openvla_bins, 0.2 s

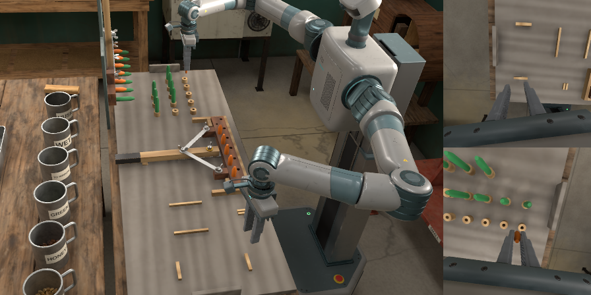R -155 -358 2111, -9 76 64, -20 -64 74, 15. L 82 236 1325, -8 76 64, -39 -62 68, 34. Base. Camera 1204, 8 -76 -64

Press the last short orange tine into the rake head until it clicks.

142 149 103 128 128 128 1 128 128 128 128 128 128 68 128 128 128
